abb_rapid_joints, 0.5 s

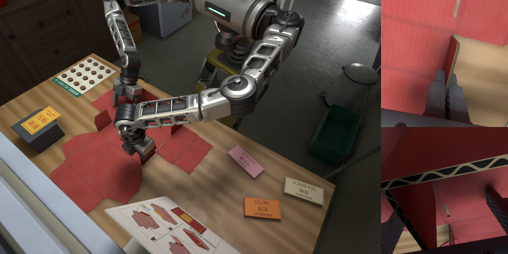R joints 83 41 -112 109 -132 57 -106, 474 -139 18, 44 9 -89, -20 98 0, 100. L joints 84 17 -99 59 93 -80 52, 549 115 52, -5 -1 -100, -19 98 0, 2. Torso joints 382. Base. Camera 687 496 699, -41 -45 -79, -74 67 1
T_ROB_R: MoveAbsJ [83.3,41.0,-111.9,109.2,-132.0,56.6,-106.2], vmax, fine, tool0;
T_ROB_R: g_MoveTo 100.3;
T_ROB_L: MoveAbsJ [83.8,17.1,-98.9,58.5,93.2,-79.6,52.0], vmax, fine, tool0;
T_ROB_L: g_MoveTo 2.1;
Set_torso [381.9];
Set_base [0.0,0.0,0.0];

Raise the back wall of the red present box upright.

T_ROB_R: MoveAbsJ [82.1,41.6,-112.5,109.8,-134.8,56.1,-104.5], vmax, fine, tool0;
T_ROB_R: g_MoveTo 100.4;
T_ROB_L: MoveAbsJ [91.0,26.7,-108.2,93.2,67.7,-69.4,84.6], vmax, fine, tool0;
T_ROB_L: g_MoveTo 4.1;
Set_torso [377.8];
Set_base [-0.1,0.0,0.0];
